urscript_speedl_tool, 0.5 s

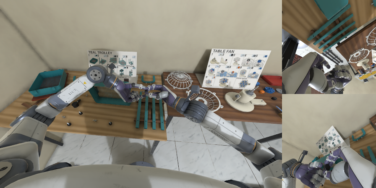R 32 344 311, -100 4 5, 6 14 99, 14, tips 15 31 124, 24 60 125, 7 60 125, -10 42 56, -22 42 51. L 13 347 311, 100 0 -8, 0 -100 9, 22, tips 15 -21 124, 15 -72 125, 6 -44 68, -10 -40 61, -22 -40 55. Base. Head 5 49. Camera 619, 0 76 65, 100 0 0

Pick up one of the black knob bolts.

speedl(in_tool([0.000, 0.000, 0.000, 0.00, 0.00, 0.00]), a=5) # right
rq_move(253) # right
set_thumb([0.000, 0.000, 0.000]) # right
set_index([0.000, 0.000, 0.000]) # right
set_middle([0.000, 0.000, 0.000]) # right
set_ring([0.001, 0.005, -0.003]) # right
set_little([0.000, 0.000, 0.000]) # right
speedl(in_tool([0.001, 0.000, -0.051, 0.00, 0.00, 0.00]), a=5) # left
rq_move(200) # left
set_thumb([0.000, -0.002, 0.002]) # left
set_index([0.000, 0.000, 0.000]) # left
set_middle([0.000, 0.000, 0.005]) # left
set_ring([0.001, 0.001, 0.005]) # left
set_little([-0.001, 0.000, 0.002]) # left
set_base([0.000, 0.000, 0.000])
set_head([0.00, 0.00])
